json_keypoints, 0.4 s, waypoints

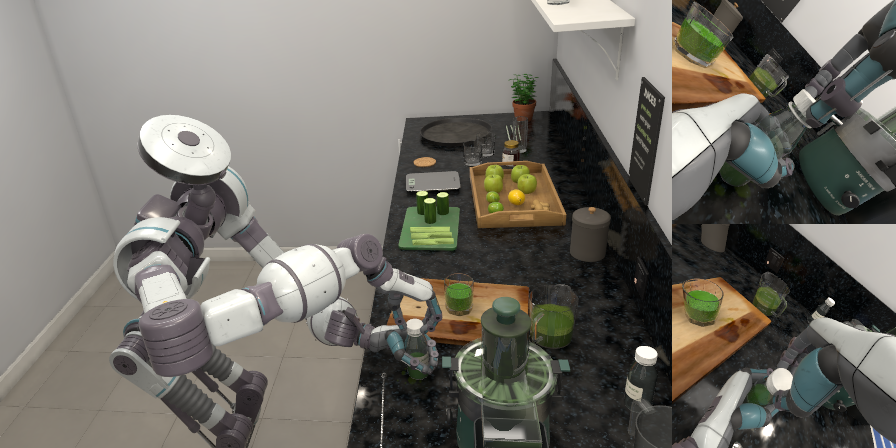R 737 -251 162, 0 0 -100, 100 8 0, 31, tips 19 30 153, 31 83 155, 6 79 154. L 766 -285 61, 61 -77 -21, -78 -62 0, 1, tips 22 -43 151, 30 -70 153, 6 -59 151. Camera 835 -1414 1091, -19 86 -48, 98 16 -11
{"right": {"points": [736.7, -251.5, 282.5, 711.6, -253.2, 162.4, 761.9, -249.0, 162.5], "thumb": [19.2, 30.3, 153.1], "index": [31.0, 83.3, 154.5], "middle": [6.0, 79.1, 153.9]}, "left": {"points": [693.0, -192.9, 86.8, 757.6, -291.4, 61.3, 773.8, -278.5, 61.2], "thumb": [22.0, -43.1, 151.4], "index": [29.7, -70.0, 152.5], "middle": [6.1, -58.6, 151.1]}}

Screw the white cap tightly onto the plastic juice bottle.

{"right": {"points": [735.3, -251.4, 281.0, 721.7, -240.2, 161.0, 749.2, -262.7, 161.0], "thumb": [25.2, 66.9, 141.1], "index": [29.5, 58.8, 146.5], "middle": [6.6, 68.9, 149.8]}, "left": {"points": [693.6, -193.4, 86.1, 758.6, -291.4, 60.5, 774.3, -279.0, 60.5], "thumb": [24.0, -61.2, 145.8], "index": [29.3, -60.9, 149.9], "middle": [6.2, -57.6, 150.6]}}
